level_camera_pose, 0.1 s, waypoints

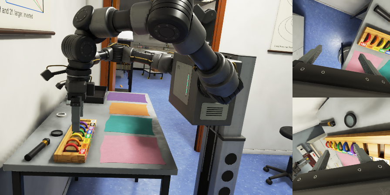R -320 338 1042, 11 70 -70, 7 70 71, 73. L -182 251 659, 0 100 0, -18 0 98, 110. Base. Camera 464, 2 25 97, 100 -9 0
R420585511511570430507570571073 L454563415500600500482500598110 B500500500

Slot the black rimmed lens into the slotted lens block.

R418585510511571430485571569073 L455563415
